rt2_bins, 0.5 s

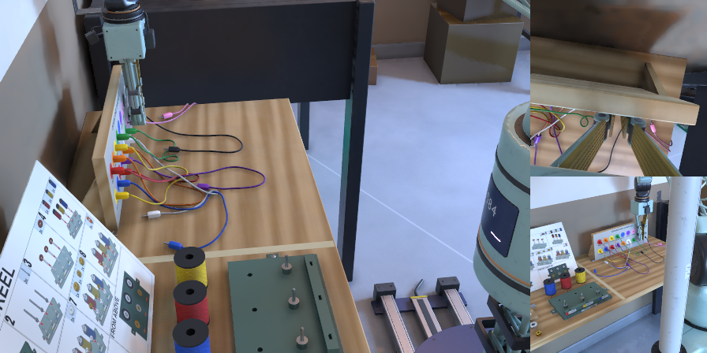R 850 -433 75, 0 0 -100, 3 -100 0, 11. Base. Camera 649 901 766, -6 -83 -56, -100 9 -2

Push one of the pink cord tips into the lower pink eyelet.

0 136 128 128 128 128 128 255 128 128 128
